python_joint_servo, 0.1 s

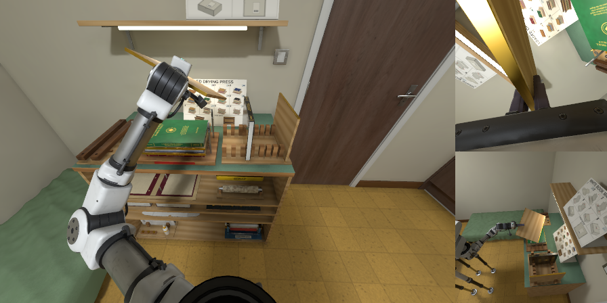R joints -61 79 43 116 -39 -81 -99, 818 157 407, 97 15 -20, -25 45 -86, 10. Torso joints 608. Base. Head 0 39. Camera 256 0 551, 78 0 -63, 0 -100 0
arm.servo_j([-1.064, 1.378, 0.753, 2.022, -0.675, -1.419, -1.736])
arm.gripper.move(0.010)
torso.move(0.608)
base.move(0.000, 0.000, 0.000)
head.move(0.000, 0.680)

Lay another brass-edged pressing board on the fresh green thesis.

arm.servo_j([-1.085, 1.158, 0.815, 2.121, -0.370, -1.352, -1.953])
arm.gripper.move(0.000)
